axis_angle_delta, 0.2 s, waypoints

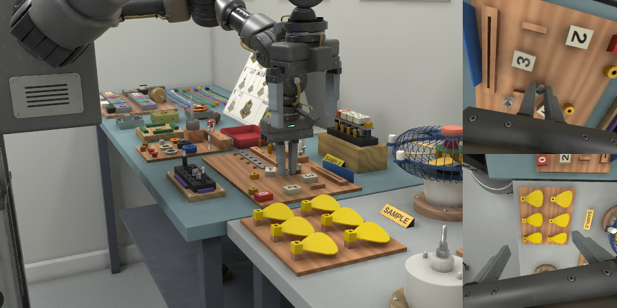R 450 -351 1073, 0 0 -100, 95 31 0, 110. L 539 -63 881, 0 0 -100, -100 -7 0, 16. Base. Camera 69 -1175 1274, 28 92 -28, 95 -30 -3

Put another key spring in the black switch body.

right position: 0.0 0.0 0.0
left position: -0.7 0.2 2.8; rotation: 0.03 0.75 -0.66 0.1; gripper: 0.0
base: 0.0 0.0 0.0
